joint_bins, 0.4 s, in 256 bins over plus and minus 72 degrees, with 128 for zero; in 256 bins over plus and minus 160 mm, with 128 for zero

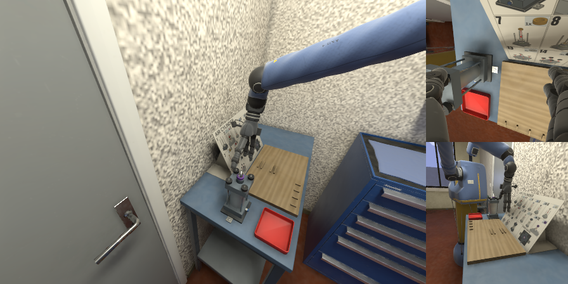R joints 124 17 -127 100 -55 47 -166, 698 -6 169, -32 12 -94, 87 -34 -34, 152, tips 0 -91 177, 15 91 178, -15 91 178. Torso joints 634. Base. Camera 144 15 619, 81 17 -56, 20 -98 0

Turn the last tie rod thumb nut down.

129 132 127 132 128 127 127 255 128 128 128 128 128 128 128 128 128 128 128 128 128
